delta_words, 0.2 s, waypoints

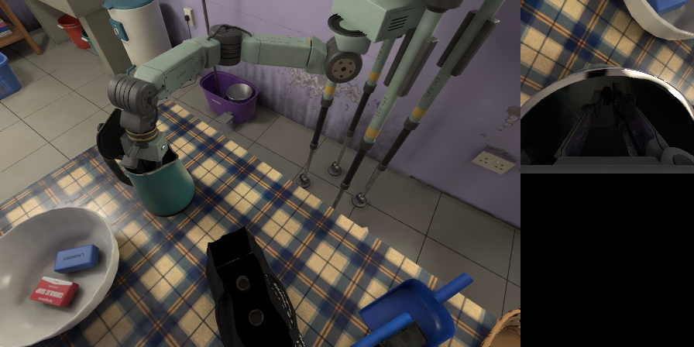R -288 562 370, -14 97 -17, -98 -12 15, 17. Camera 675, 0 82 57, 100 0 0

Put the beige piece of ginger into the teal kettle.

R left 4 down 25 near 5 tipaway 0 close 6
